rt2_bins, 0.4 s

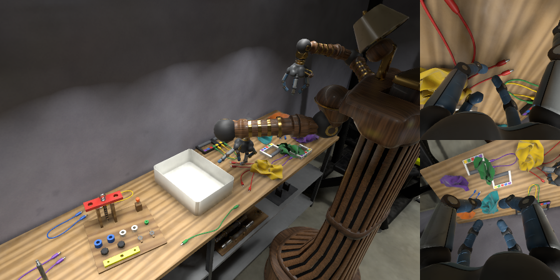R 561 -130 483, 5 -6 -100, 79 61 1, 60, tips 0 -40 179, 40 0 179, 0 39 179, -39 0 179. L 562 259 70, 7 1 -100, 30 95 3, 163, tips 0 149 154, 20 0 179, 0 -34 132, -20 0 179. Base. Camera -479 1331 1170, 66 -52 -54, -59 -81 5

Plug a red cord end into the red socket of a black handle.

0 128 128 128 128 128 128 177 128 128 128 128 128 128 128 128 128 128 128 128 90 151 126 127 132 8 42 128 128 128 128 128 128 128 128 128 128 128 128 128 128 128
